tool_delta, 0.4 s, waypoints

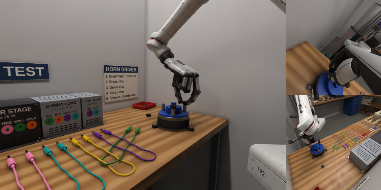R 190 122 703, 1 100 0, 81 -1 -59, 16, tips 21 46 176, 34 84 178, 9 84 177, -14 60 79, -31 59 72. Base. Camera 1038, 0 14 99, 100 0 0

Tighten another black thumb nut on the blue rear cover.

R501501501500499602485t502514496i499494498m500495498r500500500l501500500 B500500500
